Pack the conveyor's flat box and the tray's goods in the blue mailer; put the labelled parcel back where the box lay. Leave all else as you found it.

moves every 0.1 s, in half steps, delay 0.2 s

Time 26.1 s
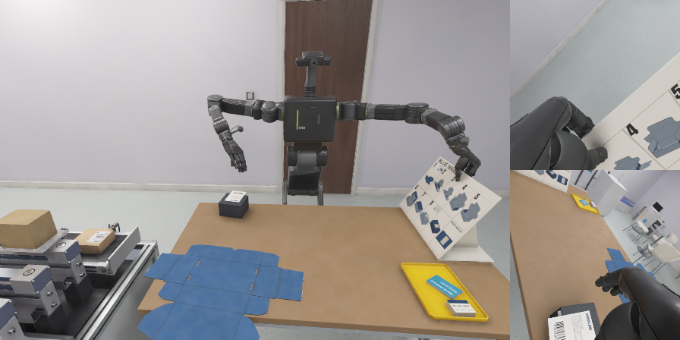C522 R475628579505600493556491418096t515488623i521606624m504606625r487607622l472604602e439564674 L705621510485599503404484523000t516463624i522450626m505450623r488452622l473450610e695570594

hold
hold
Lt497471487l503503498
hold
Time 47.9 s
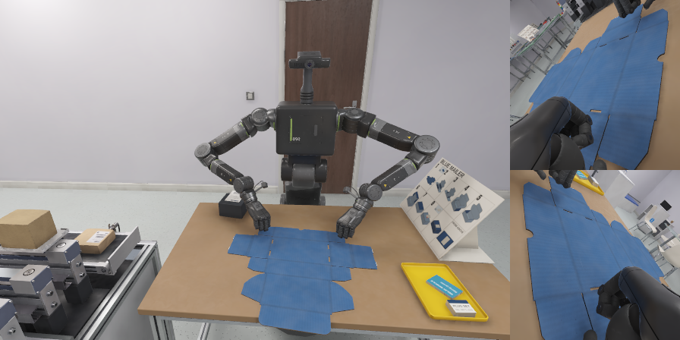C522 R502677509505600493560491420008t516517606i520538569m506544574r490540566l478539560e435614588 L586678493493600495586509551008t516482607i520463568m506456574r490459566l479461560e675596532

R512524500 L489520505
R522508498 L479506504
R522500498 L477500505
R519498497 L482498505
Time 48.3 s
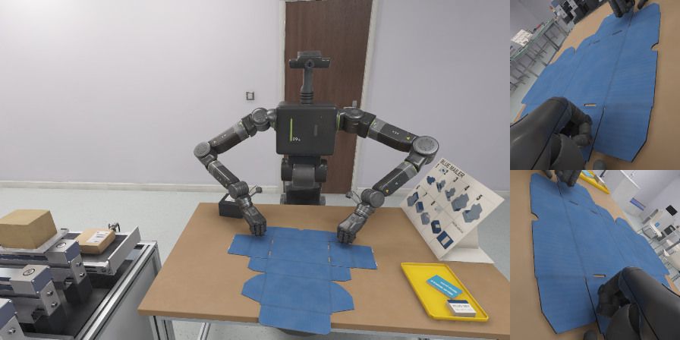C522 R500682509505600493563491423008t516517606i520538569m506544574r490540566l478539560e435613587 L585683492492600495587509548008t516483607i520463568m506456574r490459566l479461560e672597529

R515494498 L486494504
R511488498 L488488503
R511478498e497492495 L489478502
R513470499e496490493 L488470503
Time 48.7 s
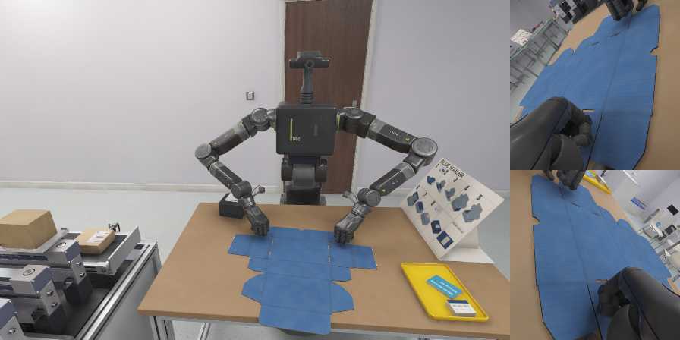C522 R502682508504600493563492423010t513515607i520538569m506544574r490540566l478539560e435614587 L583682492493600495587508548011t513485608i520463568m506456574r490459566l479461560e672597529

R519464497 L483464506
R525462498 L477460508
R533460496 L469458508e492488488
R539462494 L460462509
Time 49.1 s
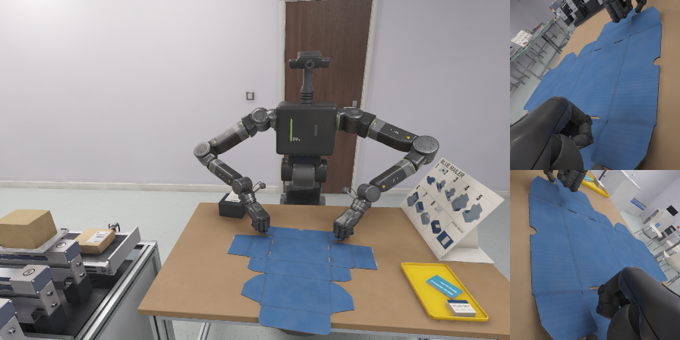C522 R503676508504600493563492423011t512515607i520538569m506544574r490540566l478539560e434612586 L582676493493600495587508548011t511485608i520463568m506456574r490459566l479461560e672595529

R547468492 L453468508
R553478490 L447476510
R557490490 L443490510
R557504490 L445506511
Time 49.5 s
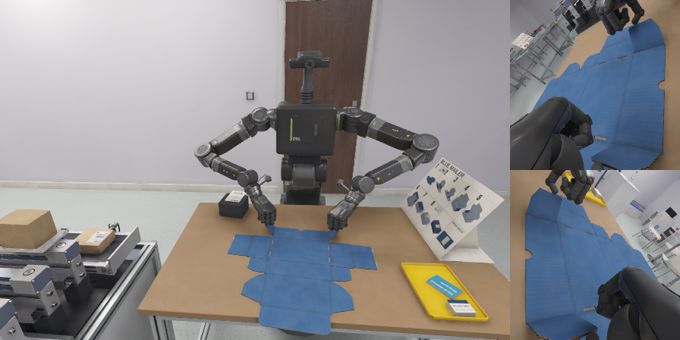C522 R512667506505600493563492423008t513518606i520538569m506544574r490540566l478539560e437613580 L572666495493600495588509548008t513483607i520463568m506456574r490459566l479461560e669593525

R553524490 L450526511
R545542493 L456542509
R535554495 L467552507
R532542494 L470542505
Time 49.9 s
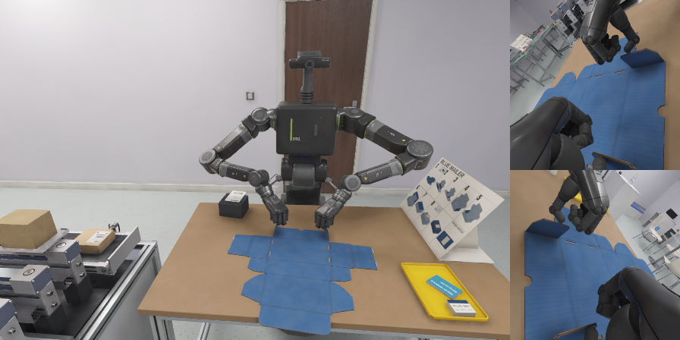C522 R524670504505600494563492423008t516518606i520538569m506544574r490540566l478539560e444621574 L561671497493600496587508548008t516482606i520463568m506456574r490459566l479461560e660601521

R524538497 L475536506
R521534499 L480532506e477522498
R513522499 L489522505
R506510501 L494512502
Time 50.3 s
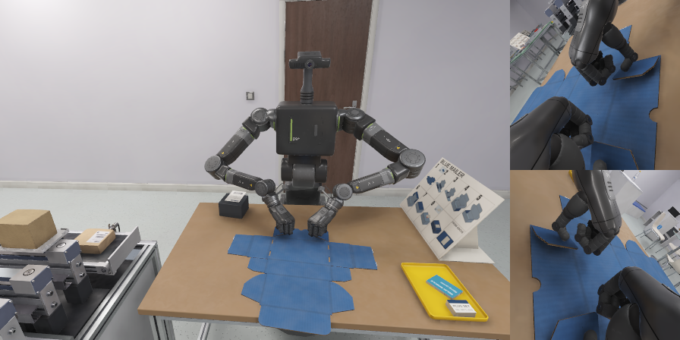C522 R529679503505600494563492423008t516517606i520538569m506544574r490540566l478539560e450627573 L556679498493600496587508548008t516483607i520463568m506456574r490459566l479461560e654607520

R501504502
L498504501
hold
hold
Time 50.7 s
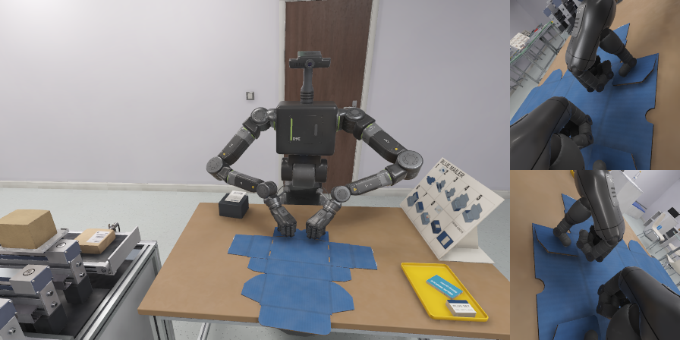C522 R530680503505600493563492423008t515518606i520538569m506544574r490540566l478539560e451627573 L555680498493600495587509548008t515483607i520463568m506456574r490459566l479461560e654608520

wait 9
R485482502 L515482498
R468462506 L533462493
R453460508 L547460489
R444472512 L556472491
R433484510 L566484484
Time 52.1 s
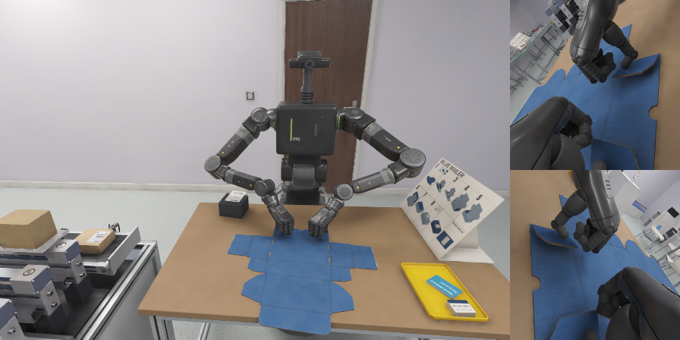C522 R527676503505600493563492423008t516517606i520538569m506544574r490540566l478539560e448625574 L559677497493600495587509548008t516483607i520463568m506456574r490459566l479461560e657605520

R427496504 L570496477
R425502483i500500499 L566506458
R430502461 L553508438i500500501e505456490
R445504436 L529504420
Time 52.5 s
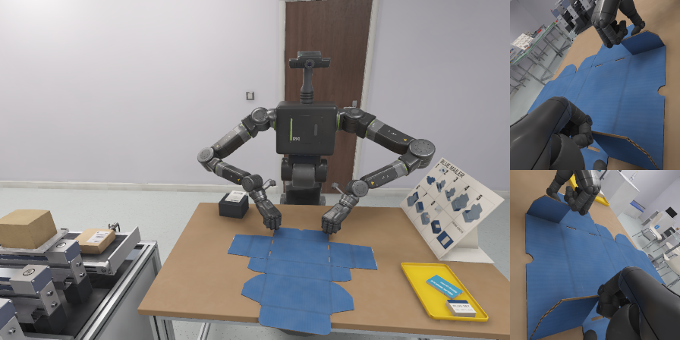C522 R512673505505600493563491423008t516517606i520538569m506544574r490540566l478539560e439616581 L572672493492600495587509548008t516483607i520462568m506456574r490459566l479461560e667597525

R459506417e513490454 L507504408
R467504412i500500501e521494447 L496504405e446468452
R467502414 L496502405e452498466
R469502418 L499502408
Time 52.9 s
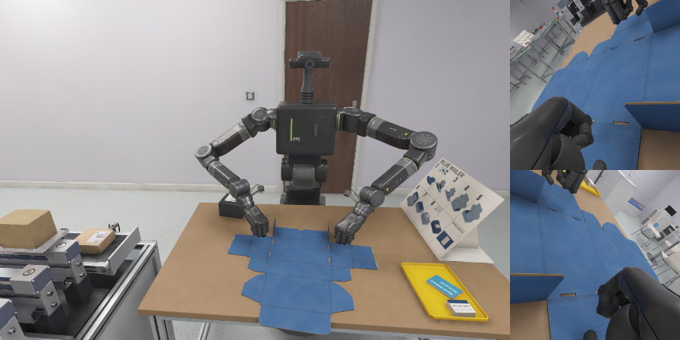C522 R499674490505600493563491423008t516517606i520538568m506544574r490540566l478539560e439611572 L579674474492600495587509548008t516483607i520462569m506456574r490459566l479461560e660586517

R469502413 L499502408
R471506417 L499506413
R472514423 L498514418
R482526450498502501500 L496526448
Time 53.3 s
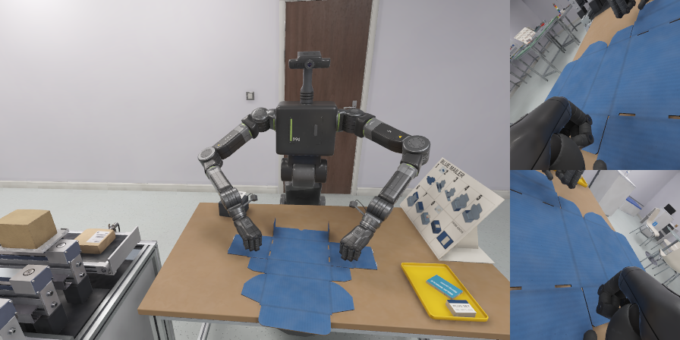C522 R492676470506600494563492423008t516517606i520538569m506544574r490540566l478539560e447613560 L578675453492600496587509548008t516483607i520462569m506456574r490459566l479461560e651595513

R495536482 L495538482
R508528497 L490528499
R519510500 L481508507
R523500499 L478500507
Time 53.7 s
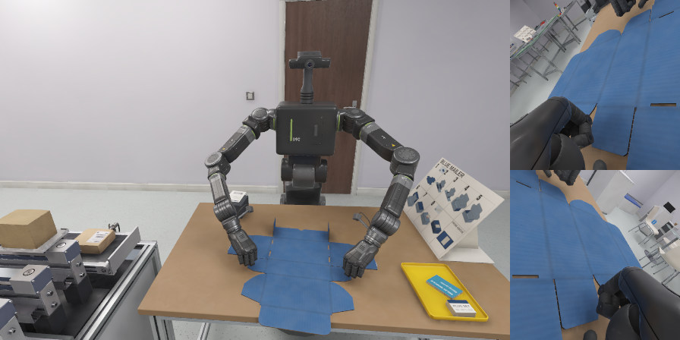C522 R489682461506600494562491422008t516517606i520538569m506544574r490540566l478539560e454616555 L577682443492600496587508548008t516483607i520462569m506456574r490459566l479461560e643603512

R521498499500500500500 L482498505e486494492
R515494498 L486494504
R513488499 L488488503
R513480499 L489480505
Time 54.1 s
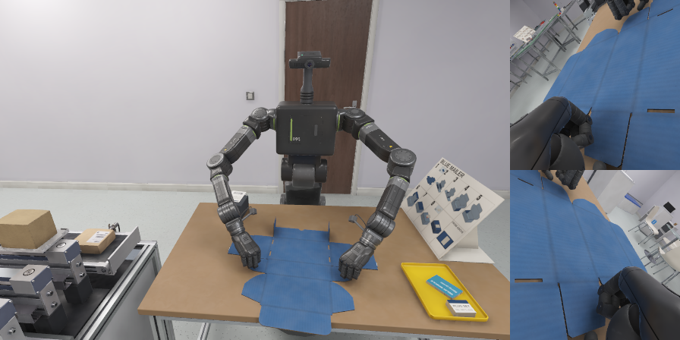C522 R492682460505600493562492422010t514516607i520538569m506544574r490540566l478539560e456616554 L574682444493600495587508548010t514484607i520462569m506456574r490459566l479461560e641602511

R514472500 L488472508
R519464500 L484466508
R523460499 L477460508
R531460497e497482488 L470458509
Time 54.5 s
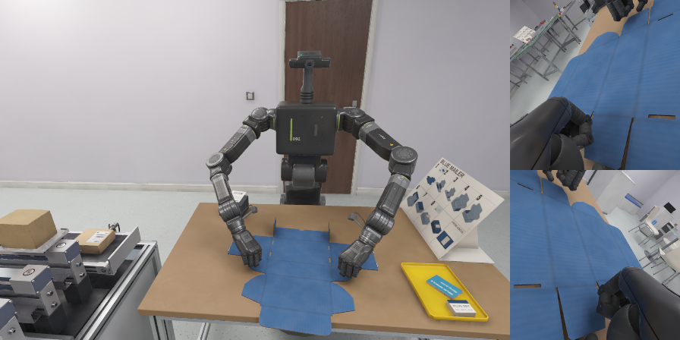C522 R493679460505600493562492422010t512515607i520538569m506544574r490540566l478539560e455615554 L573679444493600495587508548010t512485608i520462569m506456574r490459566l479461560e642600511

R539462494e500482486 L462460510
R548466493e508488483 L453468511
R554474492e514492481 L448476512
R557488492 L445488514e470480486
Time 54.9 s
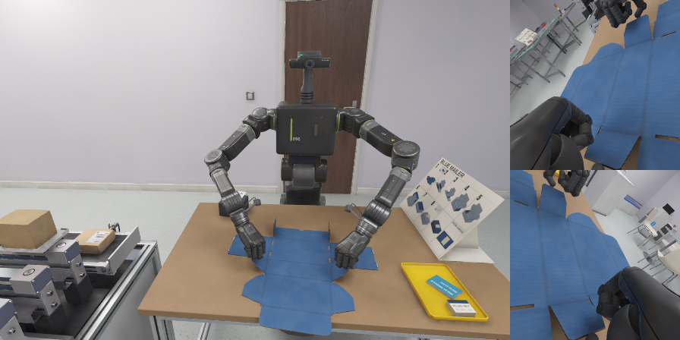C522 R498669459505600493562491422010t513516607i520538569m506544574r490540566l478539560e454610551 L568669445493600495587509548010t513484607i520462569m506456574r490459566l479461560e642592508

R557502492 L443502515e463486486
R552520493 L448520514e460504490
R546540494 L455538512e457520492
R536552496 L466552510
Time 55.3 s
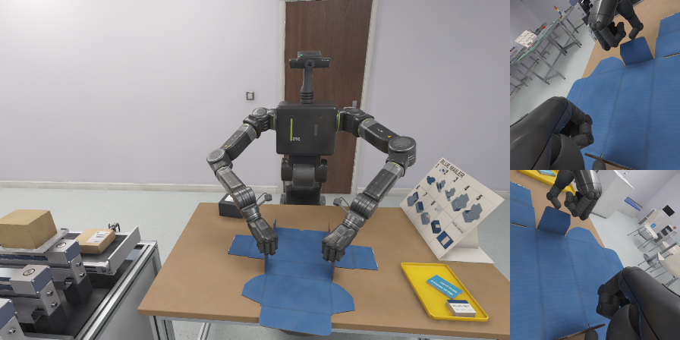C522 R510666457505600493562491422007t515519606i520538569m506544574r490540566l478539560e459610546 L556666447492600495587509548007t516481606i520462569m506456574r490459566l479461560e634589505

R535544495 L467544507
R528538499 L475536509
R522532500 L481532507
R514522500 L487522506
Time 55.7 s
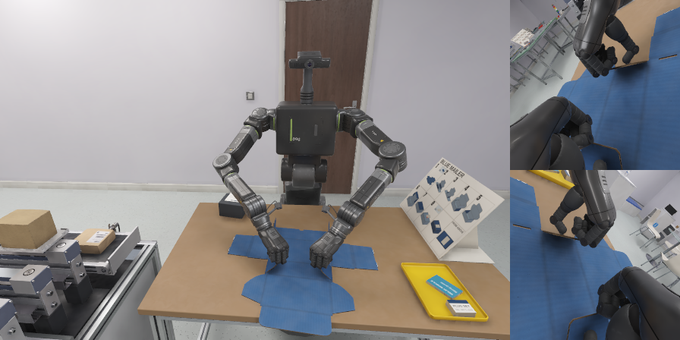C522 R518676455505600494562492422008t516517606i520538569m506544574r490540566l478539560e466615544 L548676449493600496587508548008t516482607i520462569m506456574r490459566l479461560e626595505

R507512500 L493512504
R503504501 L497504502
L499504503
hold
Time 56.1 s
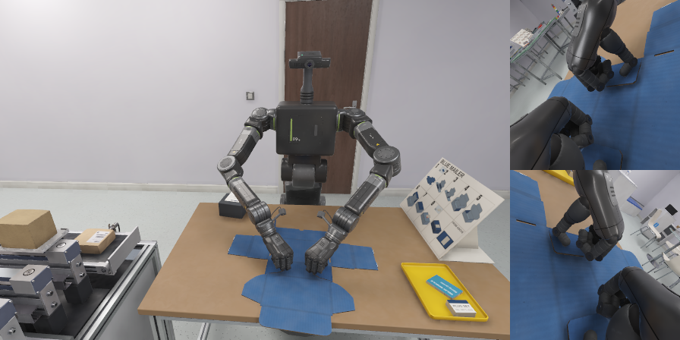C522 R520680455505600493562491422008t516517606i520538569m506544574r490540566l478539560e469616543 L546680449492600495587509548008t516483607i520462569m506456574r490459566l479461560e624598506

hold
hold
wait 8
R483480504 L518482498
R465460505 L536462494
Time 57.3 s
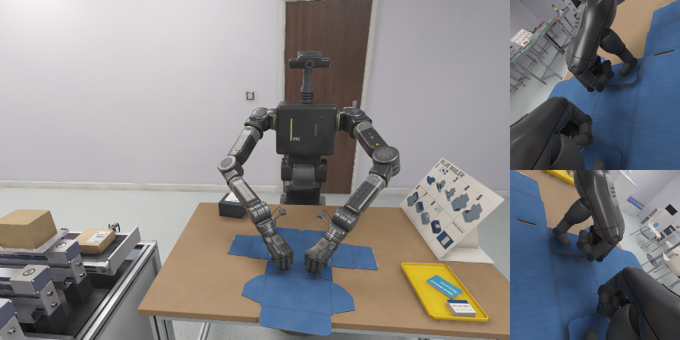C522 R521680455505600493562492422008t515517606i520538569m506544574r490540566l478539560e469616543 L546680449493600495587509548008t516483607i520462569m506456574r490459566l479461560e624598506

R449456509 L552456488e548474500
R439470515 L560468493e549482507
R429484512 L569478501e554492511
R421496510 L573480510500502500500e563492517
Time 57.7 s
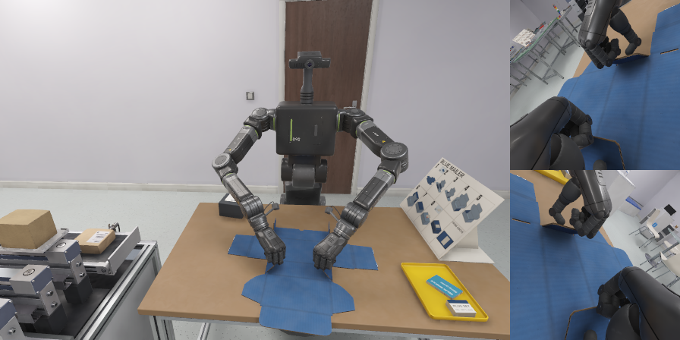C522 R512674456505600493562491422008t516517606i520538569m506544574r490540566l478539560e462614546 L554674447493600495587509548008t516483607i520462569m506456574r490459566l479461560e631594506

R416506528i500500499 L556484540501510502500e564488519
R412514549503498501500 L529490572500518500500e557488518
R422518571i500499499 L501494592501522497500e543484515
R430508580500498500500 L479494597502524496500e520482506
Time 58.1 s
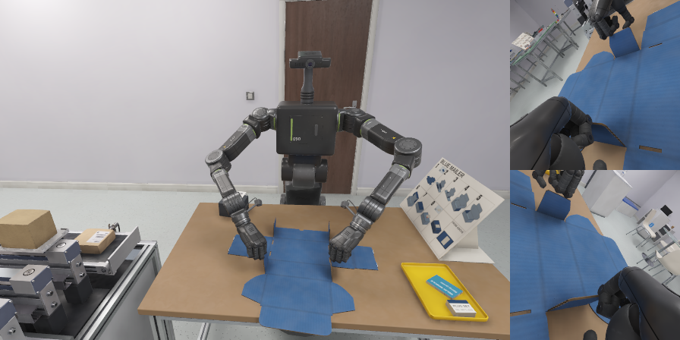C522 R493673462505600493563491423008t516517606i520538568m506544574r490540566l478539560e451612555 L568671455492600496590509542008t516483607i520462569m506456574r490459566l479461560e647590510

R433506585 L454504588503526493500e485486491
R437506583500496500500i500500501 L435514572504524491500e453492478
R440510576 L419520556505520485500e424498470
R449518568 L421528541505516485500e413506472
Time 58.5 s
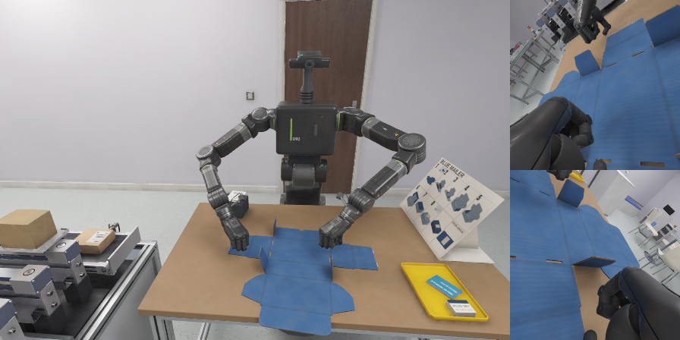C522 R478675480505600493564491424008t516517606i520537568m506544574r490540566l478539560e438610572 L558672474496600498597504524008t516483607i520462569m506456574r490459566l479461560e645587508

R469530544 L441540526502512489500
R491538520 L467552516501506494500
R514526503 L490548506501502497500
R525508498500498500500 L501534502
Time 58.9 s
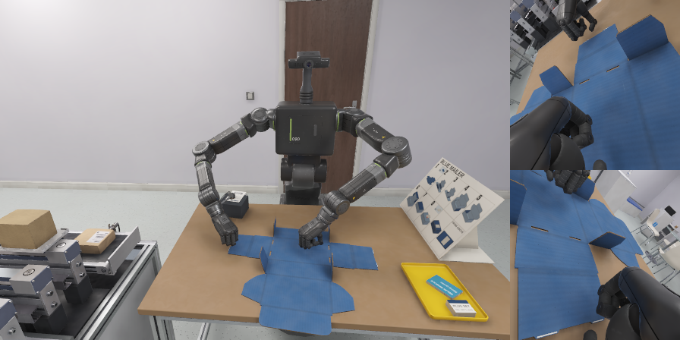C522 R470682489506600493564491424008t516517606i520537569m506544574r490540566l478539560e435610581 L546681480505600501599495516008t516483607i520462569m506456574r490459566l479461560e630591505

R525500498 L504522502
R518498495
R516492495
R515486493
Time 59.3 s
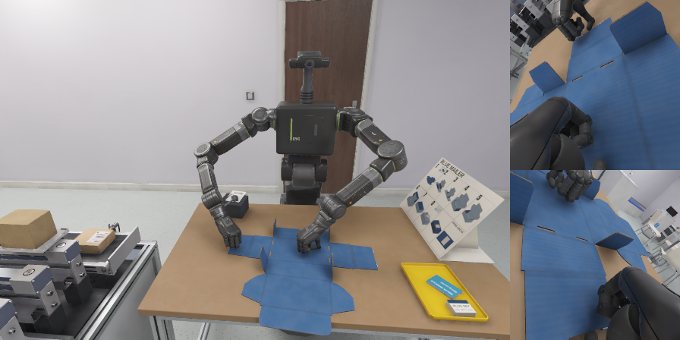C522 R474682489505600493565491425009t513516607i520537569m506544574r490540566l478539560e436611580 L545683480506600500599494516008t516482606i520462569m506456574r490459566l479461560e628593505

R515476493
R517466494
R523458495
R531454492e493478493
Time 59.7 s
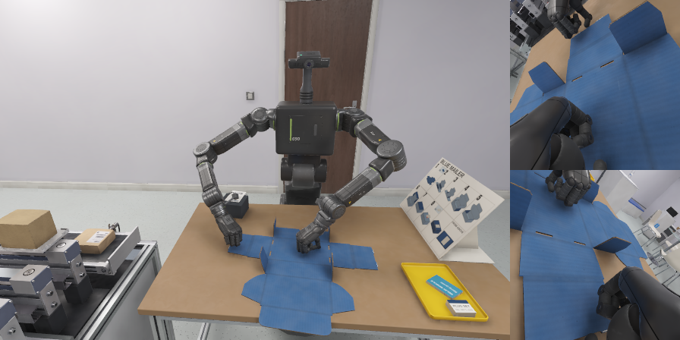C522 R474678489505600493565491425010t513515608i520537569m506544574r490540566l478539560e435610580 L545683480507600500599493516008t516482606i520462569m506456574r490459566l479461560e628592505

R541452490
R541458490
R510474496
R471494502
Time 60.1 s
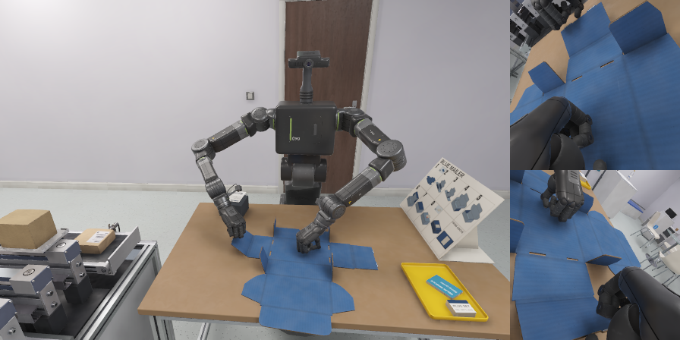C522 R480668488505600493565491425010t513516607i520537569m506544574r490540566l478539560e434605578 L545683480507600500599493516008t516482606i520462569m506456574r490459566l479461560e628592505

R449526506
R455556507
R475566502
R501560497
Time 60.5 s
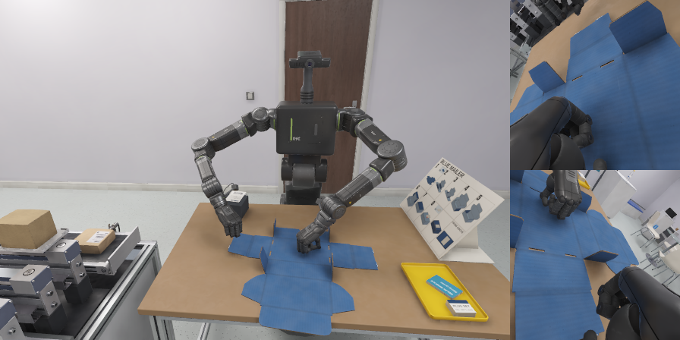C522 R473671489506600493565491425008t516517606i520537569m506544574r490540566l478539560e433605580 L545683480506600500599494516008t517482606i520462569m506456574r490459566l479461560e628592505

R525538494
R538512490
R534484490501498502500
R529462493501496502500
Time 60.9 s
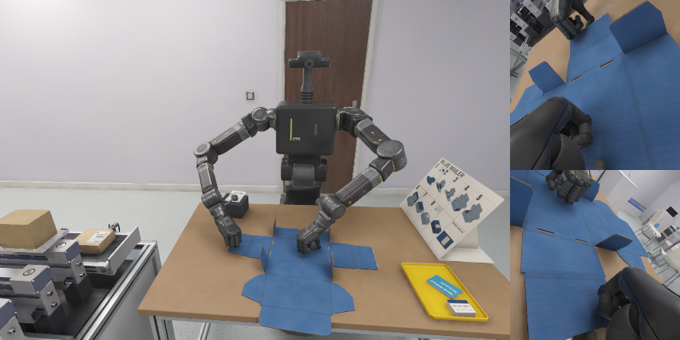C522 R474682489506600493565491425008t515517607i520537569m506544574r490540566l478539560e436611580 L545683480507600500599494516008t517482606i520462569m506456574r490459566l479461560e628592505

R523446495500494500500e488474493
R529434493500492500500
R540428491500492500500
R550428489500492500500
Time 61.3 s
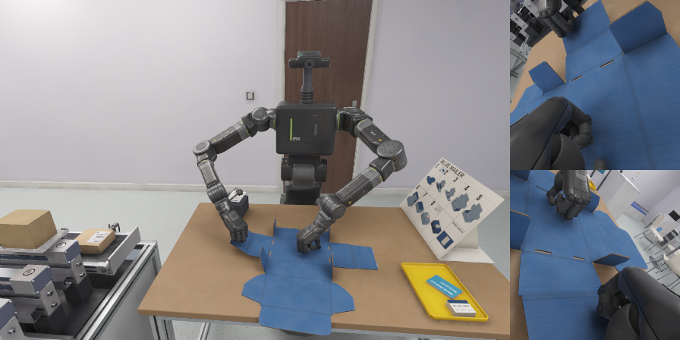C522 R481673488506600493568491427008t516517606i520537569m506544574r490540566l478539560e435608578 L545683480507600500599494516008t517482606i520462569m506456574r490459566l479461560e628592505

R559432488502490499500
R568436488502490499500
R574444486500492500500
R579452486500492500500
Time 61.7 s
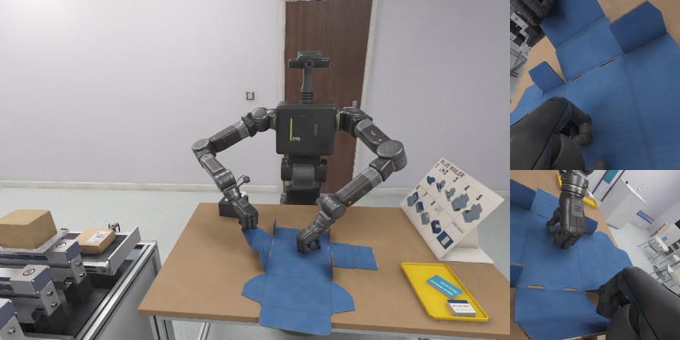C522 R494656486507600494573491433008t515517607i520537569m506544574r490540566l478539560e436604571 L545683480507600500599494516008t517482606i520462569m506456574r490459566l479461560e628592505

R580464484500492500500
R577474484500492500500
R571486485502494499500e530500455
R557500490502494499500
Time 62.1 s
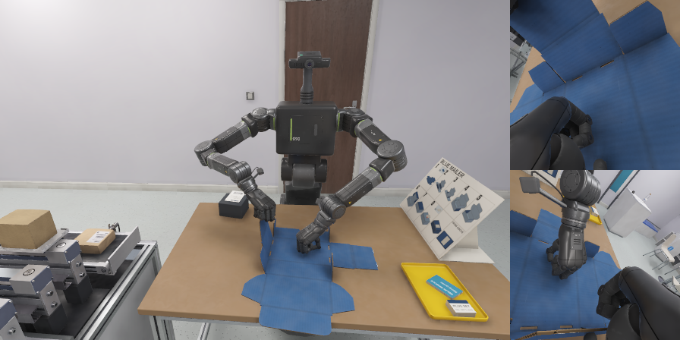C522 R511647483507600494578491438009t515517607i520537569m506544574r490541566l478539560e442604561 L545683480507600500599494516008t517482606i520462569m506456574r490459566l479461560e628592505

R532502491
R510502496
hold
hold
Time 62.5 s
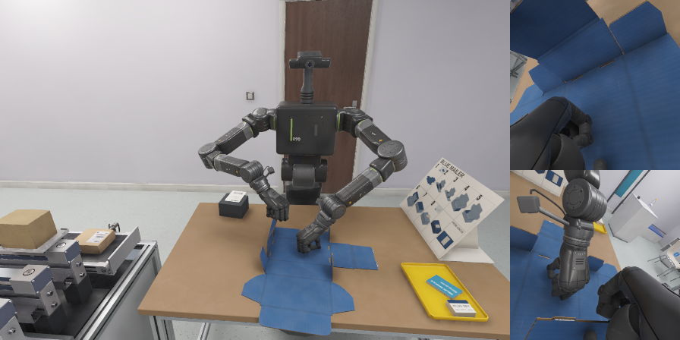C522 R519647481507600495579491440008t516517606i520537569m506544574r490540566l478539560e446604556 L545683480506600500599494516008t517482606i520462569m506456574r490459566l479461560e628592505

R499500498
hold
R500500496
R498502494
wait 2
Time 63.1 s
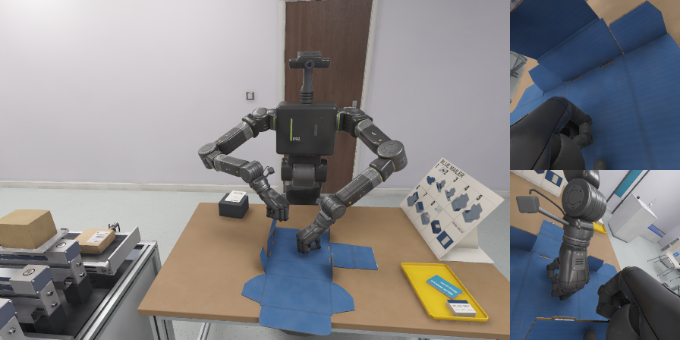C522 R519647481507600495579491440008t516517606i520537569m506544574r490540566l478539560e446604556 L545683480506600500599494516008t517482606i520462569m506456574r490459566l479461560e628592505

R458502505500504500500t501505501i501501509
R419504514500506500500t502509499i500522535
R403510519500504500500t502505499i498533535
R402520517t499496502i496533524
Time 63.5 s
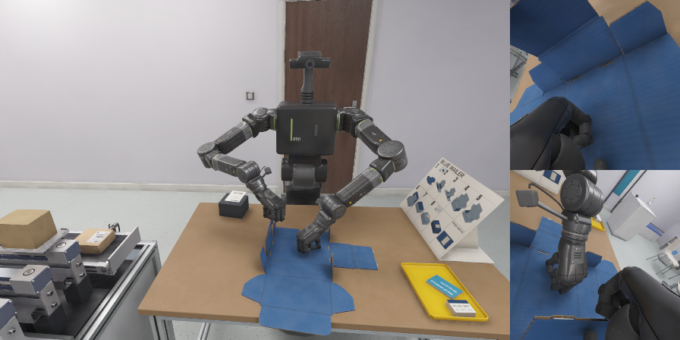C522 R511647483507600494578491438006t517521608i521540584m506544574r490540566l478539560e442604561 L545683480506600500599494516008t517482606i520462569m506456574r490459566l479461560e628592505

R406528517t498489510i494530517
R414518514t498484515i496521519 L502514503
R456478509499494503500t500482513i498520514 L503484505
R505438504498486504500t501480507i500518505e495470492 L508452502500500504500e525466498
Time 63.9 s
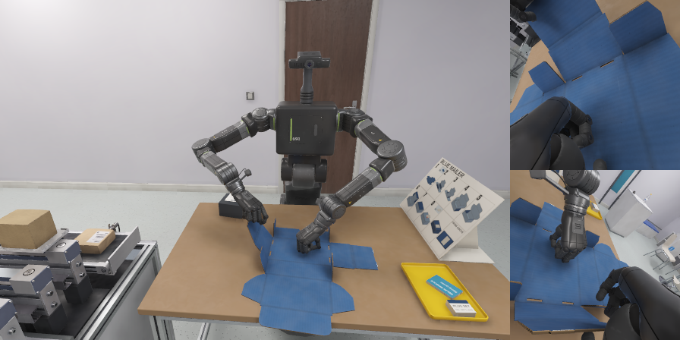C522 R490652487507600494578491437037t515512617i515585620m506544574r490540566l478539560e435602572 L545683480507600500599493516008t516482606i520462569m506456574r490459566l479461560e628592505

R545438504497476507500t501483501i500515499 L537438488499492510500e553458504
R569462508495468510500t499490499 L572450483499486513500
R581478508493464512500t499495499 L593470479497484514500
R580484506493464512500 L599484473497484514500
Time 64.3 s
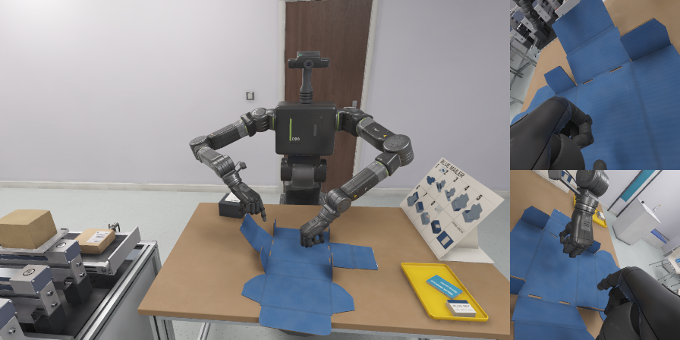C522 R497642487504600492587493452069t516490624i515605624m506544574r490540566l478539560e435598568 L552673478501600500598499521008t516483607i520462569m506456574r490459566l479461560e639585506

R580500506493466512500 L597496474498484511500e580508539
R585518503494468509500 L597500474498484508500e576508544
R579544497496480505500 L595506475499486506500e563518543
R568568492498492504500 L595510475499488503500e552522540
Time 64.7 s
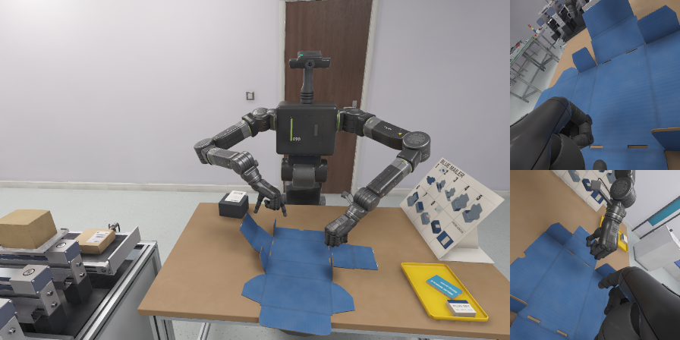C522 R515642488498599487597499476072t515488623i515606624m506544574r490540566l478539560e443600557 L574671472493600497594508533008t516483607i520462569m506456574r490459566l479461560e658587515

R564582492498496501500 L597512474500488500500e547518541
R558584491 L594514476500490500500e538518537
R554584492 L588518477500490500500
R548582493 L575522481500490500500
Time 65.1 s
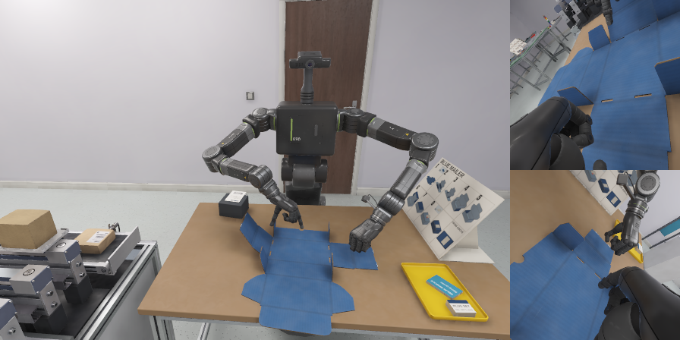C522 R527657486497599487598500481072t515488623i515606624m506544574r490540566l478539560e451607551 L592674466492600496591509540008t516483607i520462569m506456574r490459566l479461560e667590522

R528576496 L543532489
R512570500 L512540497499498498500
R500556500 L488526503
R498542501 L475506506
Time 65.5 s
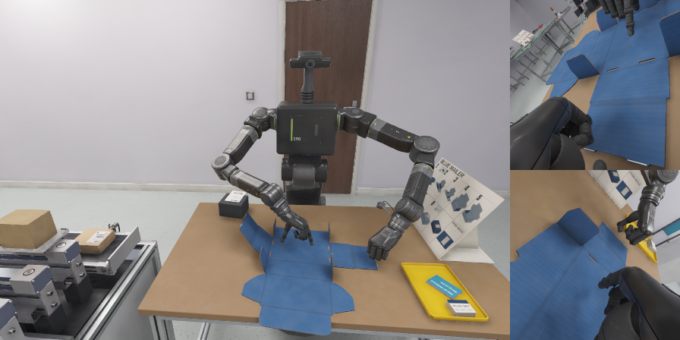C522 R536676484497599487598500481072t515488623i515606624m506544574r490540566l478539560e462617549 L606682463492600496589509545008t516483607i520462569m506456574r490459566l479461560e670596528

R498524504i501500500 L477500508
Ri501500500 L481498503
Rt501503501 L484492501
Rt501504501i502500500 L487484501
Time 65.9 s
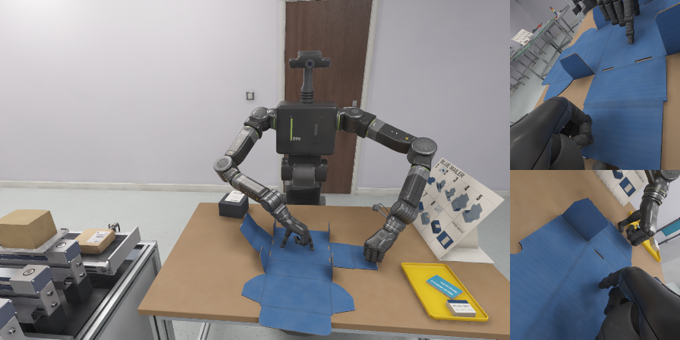C522 R537679484498599485598499481074t514485622i514605623m506544574r490540566l478539560e463619549 L603682464493600495589509545009t514483607i520462569m506456574r490459566l479461560e669597526

Rt501505502i503501500 L485476502e503478493
Rt501506502e502500496 L482468502
Rt501507503i503501500 L476458503
Rt501508503 L470452505
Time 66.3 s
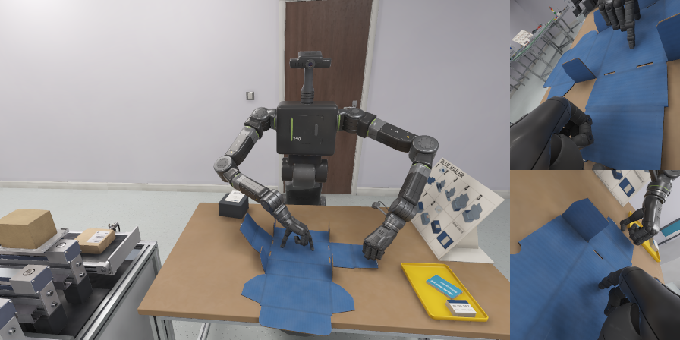C522 R537679484498599485598499480075t514484622i514605623m506544574r490540566l478539560e463618549 L602678464493600495589509545011t512485608i520462569m506456574r490459566l479461560e670593526

Rt501508503i503501500 L459452507
Ri503500500 L459458507
Rt501508503i503498501 L490474499
Rt502509503i503496502 L528494492
